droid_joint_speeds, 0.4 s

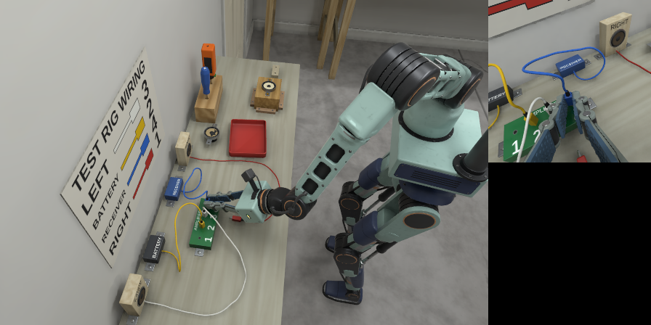R joints -59 57 -8 104 -104 43 -22, 547 350 53, 83 -9 -54, -9 -100 2, 12. Torso joints 428. Camera 310 846 902, 18 -60 -78, -95 -31 2

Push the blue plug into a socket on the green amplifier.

[0.01, 0.06, 0.00, -0.04, -0.02, 0.00, 0.03, 1.00, -0.001]
